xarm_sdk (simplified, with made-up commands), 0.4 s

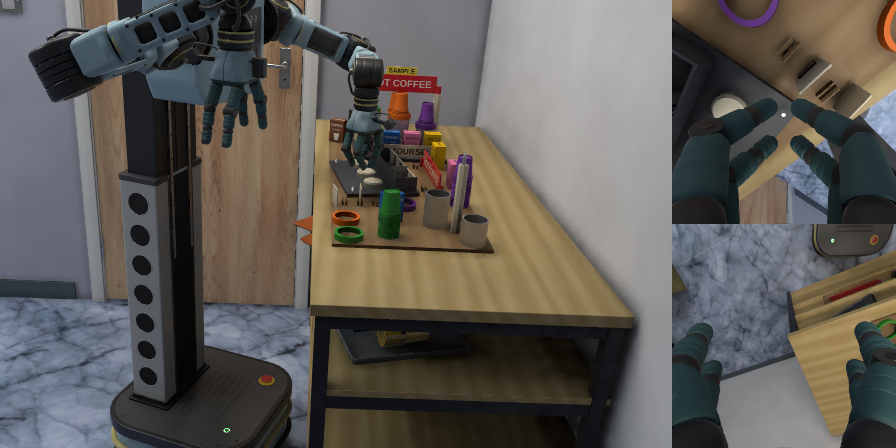R 319 -412 308, 0 0 -100, 0 100 0, 112, tips 19 -66 131, 19 66 131, -19 66 131, -19 -66 131. L 375 143 104, 0 0 -100, -41 -91 0, 10, tips 19 13 131, 19 -13 131, -19 -13 131, -19 14 131. Base. Camera 857 -1428 619, -30 87 -39, 94 35 6
right.set_servo_cartesian([318.7, -411.7, 308.2, 180.0, -0.1, 179.8])
right.set_gripper_position(850)
right.move_thumb(18.6, -65.9, 131.1)
right.move_index(18.6, 65.8, 131.2)
right.move_middle(-18.6, 65.8, 131.2)
right.move_ring(-18.6, -65.8, 131.2)
left.set_servo_cartesian([374.6, 143.4, 104.4, -179.7, 0.0, -24.5])
left.set_gripper_position(75)
left.move_thumb(18.6, 12.9, 130.8)
left.move_index(18.6, -13.2, 131.2)
left.move_middle(-18.6, -13.3, 130.8)
left.move_ring(-18.6, 13.8, 131.4)
base.move(0.0, 0.0, 0.0)

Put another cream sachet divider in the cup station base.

right.set_servo_cartesian([318.7, -411.8, 308.1, 180.0, -0.1, 179.9])
right.move_thumb(18.6, -65.8, 131.2)
right.move_index(18.6, 65.7, 131.2)
right.move_middle(-18.6, 65.7, 131.2)
right.move_ring(-18.6, -65.7, 131.2)
left.set_servo_cartesian([343.4, 83.0, 99.6, -180.1, 0.0, -49.5])
left.move_thumb(18.6, 12.6, 130.9)
left.move_index(18.6, -12.7, 131.2)
left.move_middle(-18.6, -12.6, 131.0)
left.move_ring(-18.6, 13.0, 130.8)
base.move(0.0, -0.3, 0.0)
